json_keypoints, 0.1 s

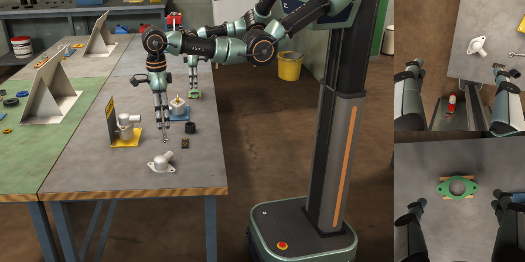R 422 -517 83, 0 1 -100, 18 98 0, 125, tips 0 -72 145, 12 70 146, -12 70 147. L 655 236 259, 0 0 -100, 0 -100 0, 126, tips 0 75 145, 12 -74 147, -12 -74 147. Base. Camera 722 1300 745, -15 -87 -46, -98 18 -4
{"right": {"points": [422.7, -517.9, 203.0, 409.6, -588.8, 82.7, 435.0, -445.9, 83.4], "thumb": [0.0, -72.0, 145.1], "index": [11.5, 70.1, 146.4], "middle": [-11.5, 70.3, 146.8]}, "left": {"points": [655.7, 235.7, 378.9, 655.5, 163.0, 258.7, 655.5, 309.1, 259.1], "thumb": [0.0, 75.1, 145.4], "index": [11.5, -74.1, 146.5], "middle": [-11.5, -74.1, 146.5]}, "base": [0.0, 0.0, 0.000]}

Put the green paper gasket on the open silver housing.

{"right": {"points": [419.9, -524.0, 195.6, 406.9, -595.2, 75.5, 432.4, -452.2, 75.7], "thumb": [0.0, -72.1, 145.0], "middle": [-11.5, 70.2, 146.9]}, "left": {"points": [656.7, 236.9, 378.0, 656.6, 164.2, 257.8, 656.5, 310.3, 258.2]}, "base": [0.0, -0.1, 0.000]}
